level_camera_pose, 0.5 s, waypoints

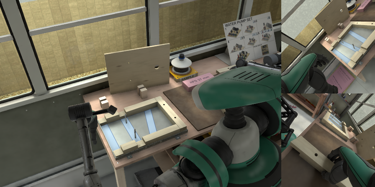R 395 913 1124, -2 100 1, -96 -1 -26, 31, tips 17 24 124, 21 70 126, 4 70 125, -13 69 122, -27 68 109. L -224 728 713, 0 100 -4, 16 -4 -99, 80, tips 15 1 125, 21 -94 125, 4 -95 126, -13 -95 121, -28 -95 107. Base. Camera 950, -3 60 80, 100 6 0
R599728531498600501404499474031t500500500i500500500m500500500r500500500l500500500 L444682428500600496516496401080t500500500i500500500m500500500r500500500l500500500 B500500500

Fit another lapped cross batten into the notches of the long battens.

R588718527498600500404498472016t500533487i500478493m500490496r501496499l500498499 Lt500501500l500499500
